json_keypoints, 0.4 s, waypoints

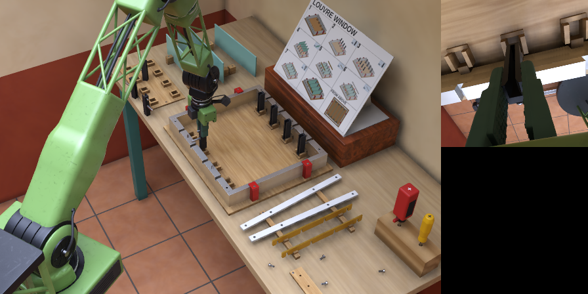R 776 -1 84, 0 0 -100, -51 -86 0, 15. Base. Camera -522 -841 1493, 62 37 -69, 51 -86 -1
{"arm": {"points": [776.5, -0.7, 204.1, 785.0, 14.5, 84.1, 767.2, -15.9, 84.2]}, "base": [0.0, 0.0, 0.000]}

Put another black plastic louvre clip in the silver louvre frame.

{"arm": {"points": [777.0, -1.0, 181.6, 781.7, 7.8, 61.6, 771.4, -9.7, 61.6]}}
